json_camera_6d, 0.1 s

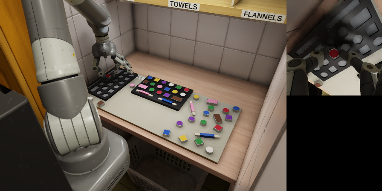R -176 -110 1076, 4 78 62, 98 -17 14, 21, tips 0 -24 175, 30 113 166, 0 21 178, -30 113 166. Camera 647, -4 -78 -63
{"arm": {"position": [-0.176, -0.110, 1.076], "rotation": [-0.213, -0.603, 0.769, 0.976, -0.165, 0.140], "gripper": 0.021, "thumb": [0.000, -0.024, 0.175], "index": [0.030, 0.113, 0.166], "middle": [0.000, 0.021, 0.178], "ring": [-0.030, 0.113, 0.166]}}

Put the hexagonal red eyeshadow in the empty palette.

{"arm": {"position": [-0.183, -0.111, 1.084], "rotation": [-0.066, -0.621, 0.781, 0.997, -0.074, 0.025], "gripper": 0.006, "thumb": [0.000, -0.022, 0.175], "index": [0.030, 0.113, 0.166], "middle": [0.000, 0.018, 0.177], "ring": [-0.030, 0.113, 0.166]}}
